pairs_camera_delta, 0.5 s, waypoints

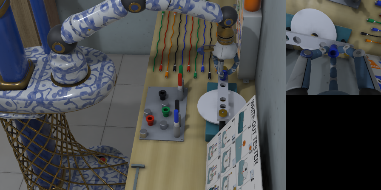R 310 -88 1742, 7 73 68, 42 -64 64, 26, tips 0 -21 146, 18 10 146, -18 11 146. Base. Camera 1302, -7 -73 -68

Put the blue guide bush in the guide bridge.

position x=+0 y=+8 z=+8 grip=-15 thumb thumb_x=+0 thumb_y=+13 thumb_z=-5 index index_x=-15 index_y=-8 index_z=-7 middle middle_x=+13 middle_y=-10 middle_z=-7
